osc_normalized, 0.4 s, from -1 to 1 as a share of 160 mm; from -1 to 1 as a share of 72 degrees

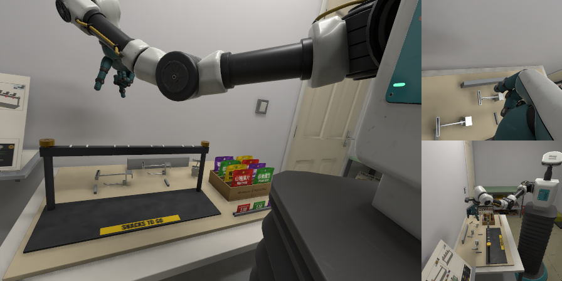R 586 -449 1191, 7 15 -99, -17 -97 -16, 71, tips 15 -12 123, 15 103 125, 6 43 74, -9 40 65, -21 39 59. Base. Camera 242 166 1230, 2 -97 -24, -99 -5 14

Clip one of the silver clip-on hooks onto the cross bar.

[-0.034, -0.007, 0.011, 0.002, -0.003, 0.000, -0.48, 0.000, 0.000, 0.000, 0.000, 0.000, 0.000, 0.000, 0.000, 0.000, 0.000, 0.000, 0.000, 0.000, 0.000, 0.000, -0.302, -0.173, 0.001]
